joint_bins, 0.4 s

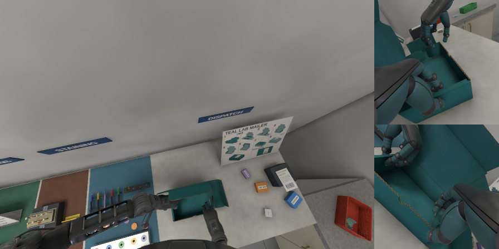R joints -45 41 -56 119 107 54 -102, 70 -114 86, 17 -10 -98, 93 34 12, 38, tips 15 20 124, 23 74 126, 6 73 125, -10 41 66. L joints -9 52 -65 116 -136 29 153, 96 80 57, -21 -9 -97, -22 97 -5, 3, tips 16 -33 123, 27 -51 124, 5 -51 125, -10 -43 55. Torso joints 615. Base. Head 0 66. Camera 219 0 906, 41 0 -91, 0 -100 0

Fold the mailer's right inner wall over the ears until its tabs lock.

136 165 128 149 145 94 115 115 128 127 128 128 129 128 128 130 128 128 128 128 128 128 128 128 128 128 128 0 129 127 128 128 128 128 128 128 128 128 128 128 128 128 128 128 128 128
